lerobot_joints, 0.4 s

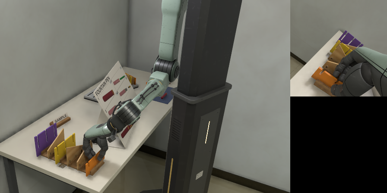R joints -113 -3 90 -39 -87 91, 55 397 67, 3 1 -100, 91 41 3, 18, tips 20 37 149, 31 75 150, 8 75 150, -14 49 80. Torso joints 843. Base. Camera -762 905 817, 66 -61 -45, -65 -75 6
{"j1.pos": -112.7, "j2.pos": -3.0, "j3.pos": 89.7, "j4.pos": -39.1, "j5.pos": -86.7, "j6.pos": 90.8, "grip.pos": 16, "thumb_x.pos": 19.5, "thumb_y.pos": 37.4, "thumb_z.pos": 148.5, "index_x.pos": 30.7, "index_y.pos": 74.8, "index_z.pos": 150.0, "middle_x.pos": 7.9, "middle_y.pos": 74.7, "middle_z.pos": 149.6, "ring_x.pos": -13.6, "ring_y.pos": 48.6, "ring_z.pos": 79.5, "t1.pos": 843.2, "forward.pos": 0.0, "left.pos": 0.0, "turn_left.pos": 0.0}

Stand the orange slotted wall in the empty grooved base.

{"j1.pos": -112.7, "j2.pos": -3.0, "j3.pos": 89.5, "j4.pos": -39.1, "j5.pos": -86.4, "j6.pos": 91.0, "grip.pos": 8, "thumb_x.pos": 19.5, "thumb_y.pos": 42.4, "thumb_z.pos": 148.5, "index_x.pos": 30.7, "index_y.pos": 69.6, "index_z.pos": 150.1, "middle_x.pos": 7.9, "middle_y.pos": 70.7, "middle_z.pos": 149.6, "ring_x.pos": -13.6, "ring_y.pos": 48.5, "ring_z.pos": 80.3, "t1.pos": 843.2, "forward.pos": -0.1, "left.pos": 0.0, "turn_left.pos": 0.0}
